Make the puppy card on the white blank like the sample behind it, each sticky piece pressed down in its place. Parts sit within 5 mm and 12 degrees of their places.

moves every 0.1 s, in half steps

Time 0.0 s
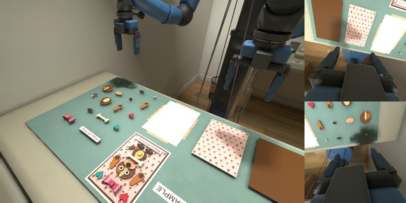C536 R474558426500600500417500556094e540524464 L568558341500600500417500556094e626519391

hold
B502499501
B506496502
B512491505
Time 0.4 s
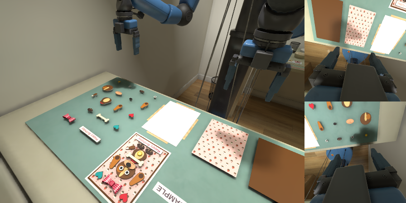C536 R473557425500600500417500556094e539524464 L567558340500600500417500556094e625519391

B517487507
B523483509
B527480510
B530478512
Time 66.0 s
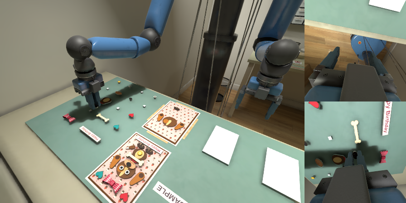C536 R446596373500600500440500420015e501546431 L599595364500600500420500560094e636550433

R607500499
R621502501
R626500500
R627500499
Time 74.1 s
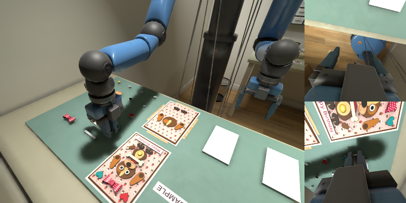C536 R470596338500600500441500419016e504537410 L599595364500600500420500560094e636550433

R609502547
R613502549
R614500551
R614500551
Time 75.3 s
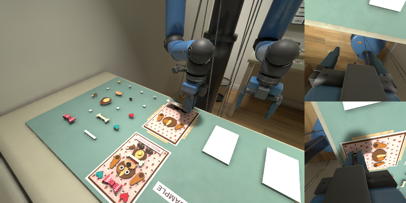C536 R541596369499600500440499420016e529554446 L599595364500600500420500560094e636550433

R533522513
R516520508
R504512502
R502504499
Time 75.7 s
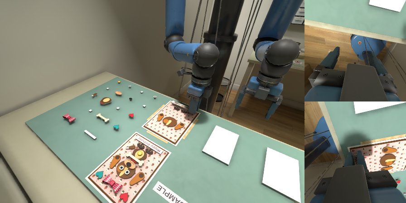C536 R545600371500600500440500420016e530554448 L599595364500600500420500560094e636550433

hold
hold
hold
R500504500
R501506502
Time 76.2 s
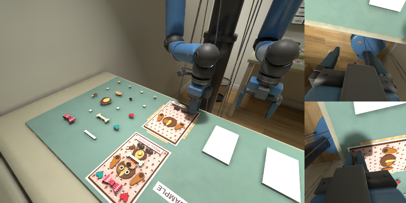C536 R545601370500600500440500420016e530554448 L599595364500600500420500560094e636550433

R501508502
R502508499500500500510
R500504500500500500506
R500500500
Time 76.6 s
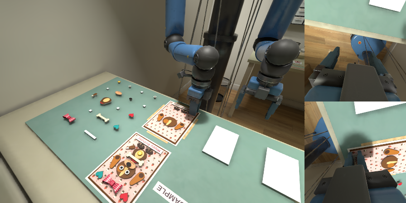C536 R545602371500600500440500420016e530554448 L599595364500600500420500560094e636550433

hold
hold
hold
R500498500
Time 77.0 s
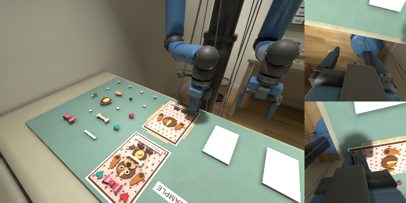C536 R545602371500600500440500420022e530554448 L599595364500600500420500560094e636550433

R500492500
R498488504
R491490524501500494500
R481496545503500488500
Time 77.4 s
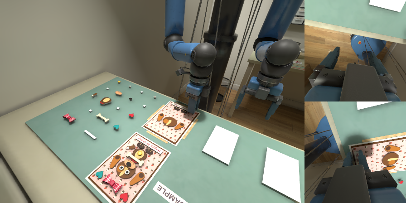C536 R544600374503600501440502420022e529554450 L599595363500600500420500560094e636550433

R481498545503500488500
R487498535504500492500
R492502519502500496500
R496506505
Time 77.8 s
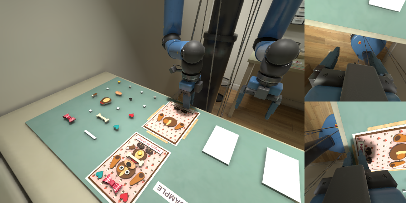C536 R541600381508600502441507420022e528554457 L599595364500600500420500560094e636550433

R502506499
R502504499
hold
hold
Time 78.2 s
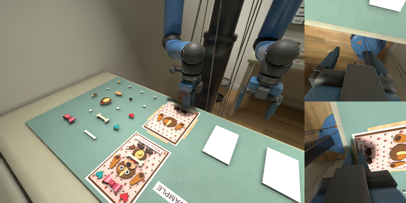C536 R541601380508600502440507420022e528554457 L599595364500600500420500560094e636550433

R500496500497500510500
R497490500495502516500
R484478502497508512500
R464472505499518506537
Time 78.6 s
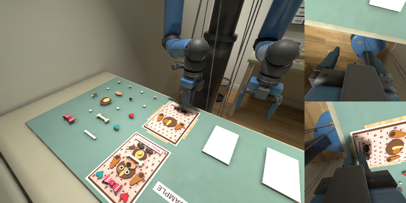C536 R539597381500600500437500423022e528554458 L599595364500600500420500560094e636550433

R439480506500530500500
R419492509500542500500
R400500511500550500500
R389500512500556500500
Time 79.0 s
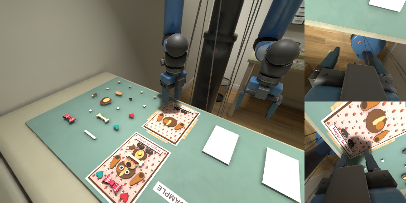C536 R519596383500600500415500448059e528554460 L599595364500600500420500560094e636550433

R384500513500560500500
R381500513501560502500
R380498511501560502500
R381500513501560502500
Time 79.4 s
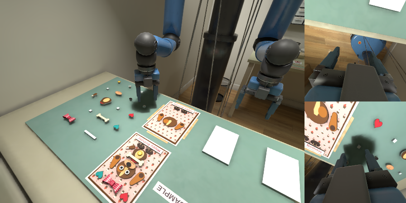C536 R497596385501600500401501485059e527554457 L599595364500600500420500560094e636550433

R381500513500560503500
R381500513500560503500
R383500511501560502500
R384500510501558502500
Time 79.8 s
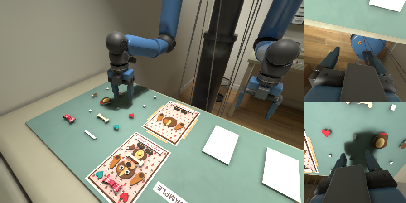C536 R468596388501600500407501536059e519554449 L599595364500600500420500560094e636550433

R397500510501550502500
R418502508501542502500
R444506505500530503500
R467508503498518501500
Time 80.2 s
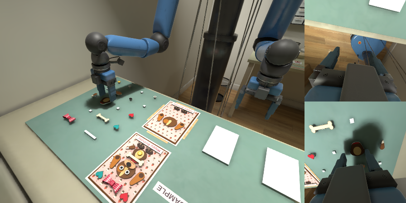C536 R452597390500600500420500560059e510551443 L599595364500600500420500560094e636550433

R486510501
R496508501
R500504500501500502500
hold
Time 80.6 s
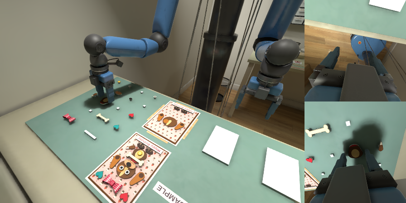C536 R451599390500600500421500562059e509551443 L599595364500600500420500560094e636550433

hold
hold
R499504498500496500500
R497510500500494500500
R497510500500496500500
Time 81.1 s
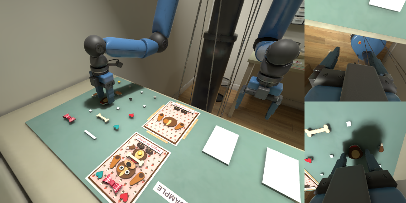C536 R450600390500600500420500560059e509551443 L599595364500600500420500560094e636550433

R500510500500498500485
hold
hold
hold
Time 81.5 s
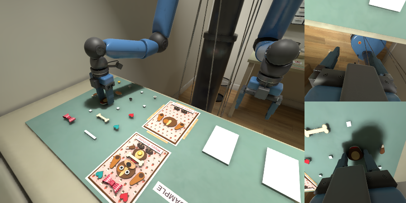C536 R450601390500600500419500559047e509551443 L599595364500600500420500560094e636550433

hold
hold
R500498500500500500496
R500494500
R503488500
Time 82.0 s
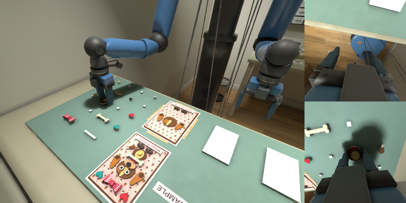C536 R450600390500600500419500559047e509551443 L599595364500600500420500560094e636550433

R518478497
R537472489
R562480483
R583492477
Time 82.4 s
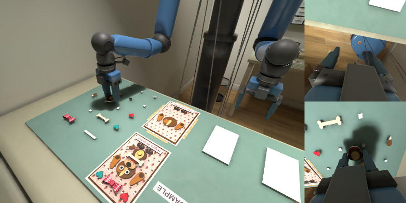C536 R461596387499600500419499559047e513552444 L599595364500600500420500560094e636550433

R601498474
R611500471
R617502469
R619500467
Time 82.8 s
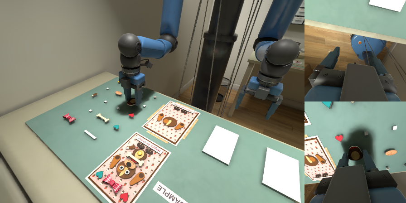C536 R482596381499600501419499559047e522554449 L599595364500600500420500560094e636550433

R619500467
R617500469
R617500469499502498500
R616502467
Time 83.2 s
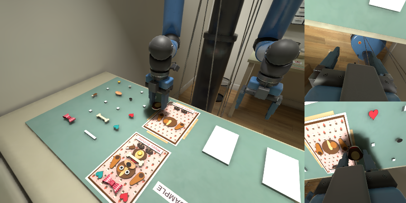C536 R511596373499600500420499560047e526554450 L599595364500600500420500560094e636550433

R601504471
R581506478
R555514483
R533520487
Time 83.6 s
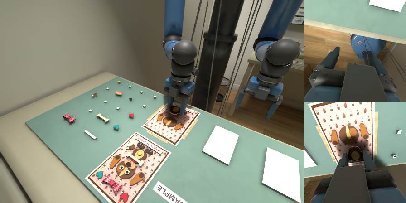C536 R527598369499600500420499560047e527554448 L599595364500600500420500560094e636550433

R514516495
R504512499
hold
hold
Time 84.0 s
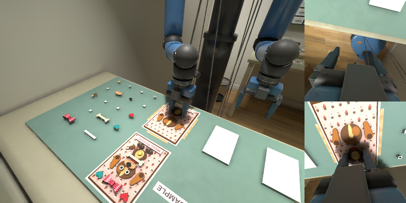C536 R528600369500600500420500560047e528554448 L599595364500600500420500560094e636550433

hold
R500502500
R500506500
R500508500
R500508500500500500510
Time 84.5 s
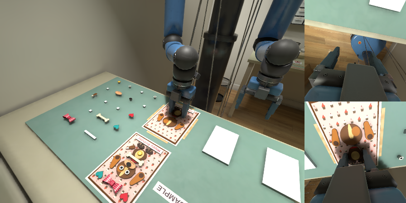C536 R528602369500600500420500560047e528554448 L599595364500600500420500560094e636550433

R500504500500500500506
hold
hold
R500498500
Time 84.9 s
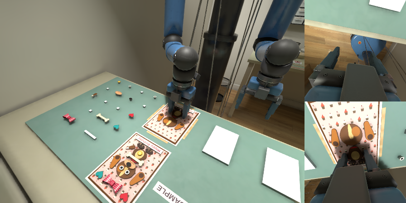C536 R528602369500600500420500560053e528554448 L599595364500600500420500560094e636550433

R500492500
R504488499
R523490490500500493500
R539494482500500487500
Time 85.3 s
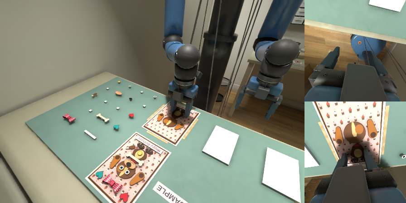C536 R530600368502600500420502560053e528554447 L599595364500600500420500560094e636550433

R538496484502500489500
R529496485501500492500
R517502492
R504506499499500498500
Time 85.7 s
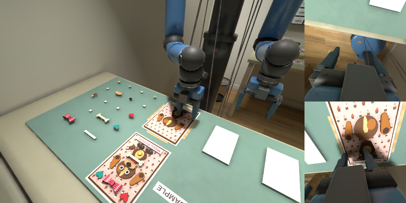C536 R537600365508600501420506560053e528553443 L599595363500600500420500560094e636550433

R500504500
R500502500
R500502500
hold
hold
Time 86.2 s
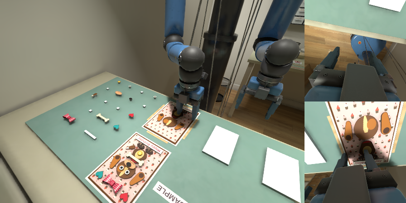C536 R537601365508600500420507560053e528553444 L599595364500600500420500560094e636550433

R500498500500500510500
R496492501501500517500
R482478506500500513500
R464470512500500503468
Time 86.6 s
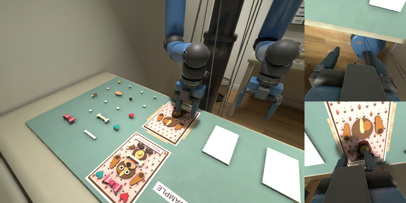C536 R534597366500600500420500560053e529553444 L599595364500600500420500560094e636550433

R439480519500500500500
R417494526
R397500533
R385500537
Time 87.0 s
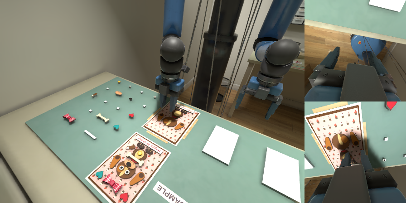C536 R514596372500600500420500560026e526554448 L599595364500600500420500560094e636550433

R382500537
R382498537
R381500538501502502500
R380500537
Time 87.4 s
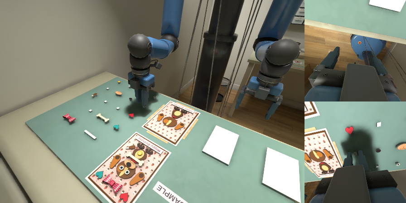C536 R488596380501600500420500561021e523554450 L599595364500600500420500560094e636550433

R380500537
R380500537
R380500537
R380498537
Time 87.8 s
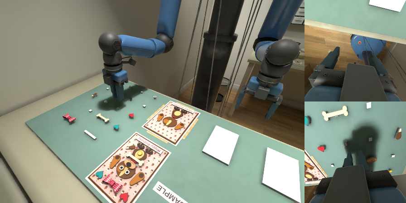C536 R462596388501600500420500561021e516553446 L599595364500600500420500560094e636550433

R380498537
R381500535
R396500532500502500500
R417502526
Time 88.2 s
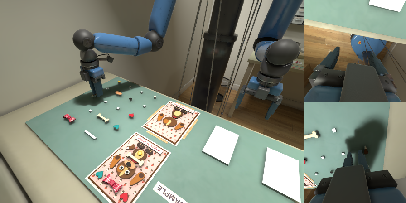C536 R438596396501600500421501561021e504550442 L599595364500600500420500560094e636550433

R442506516
R466510508
R484510502500500503500
R497508500
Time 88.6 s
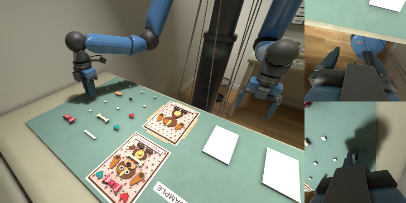C536 R431598398500600500421500561021e498548441 L599595364500600500420500560094e636550433

hold
hold
hold
R498504501500496500500
R498510501500494500500
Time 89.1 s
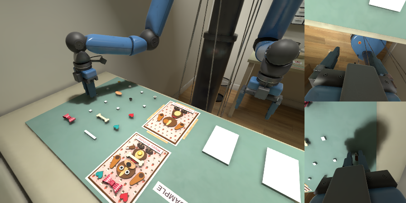C536 R431599398500600500420500560021e499548441 L599595364500600500420500560094e636550433

R500512500
R501510502500498500487
hold
hold
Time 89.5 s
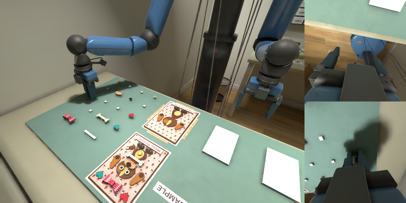C536 R431601398500600500419500559021e499548441 L599595364500600500420500560094e636550433

R500500500
hold
hold
hold
R500494500500500500497
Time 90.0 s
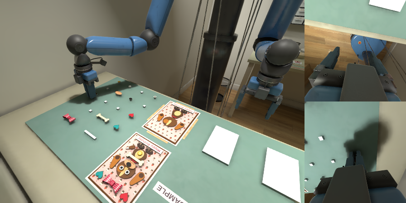C536 R431601398500600500419500559010e499548441 L599595364500600500420500560094e636550433

R503488498500502500500
R516476495500504500500
R536472490500508500500
R558480484500514500500
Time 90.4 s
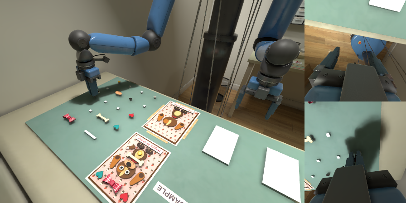C536 R437596396500600500422500563010e501549441 L599595364500600500420500560094e636550433

R577492479500518500500
R596500474500522500500
R607500471500526500500
R610500469500526500500
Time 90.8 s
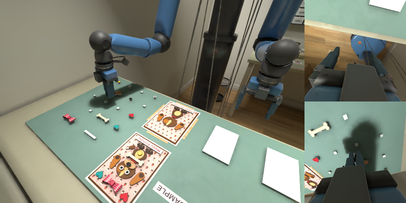C536 R455596391499600500432499574010e513552445 L599595364500600500420500560094e636550433

R611500471499526498500
R611500471499526498500
R611500468499528498500
R611500468499528498500
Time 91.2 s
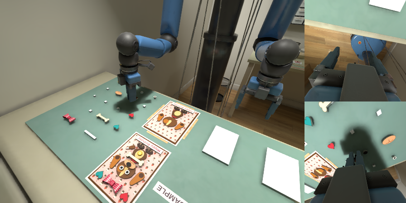C536 R483596384499600500451500587010e522554451 L599595364500600500420500560094e636550433

R610500469500526497500
R611500468502526499500
R610500469500526500500
R595504473499522498500
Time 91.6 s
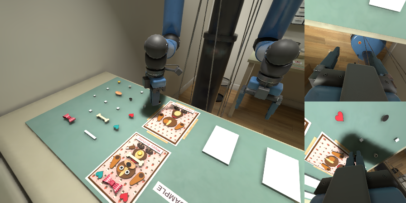C536 R507596377499600500469499595010e526554453 L599595364500600500420500560094e636550433

R576508477499518498500
R552514486499512498500
R531520491499508498500
R514518495
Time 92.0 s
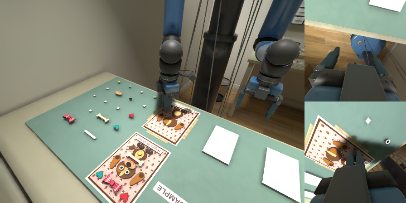C536 R517599374500600500477500597010e527554453 L599595364500600500420500560094e636550433

R503510498
R500504500
R500502500
hold
hold
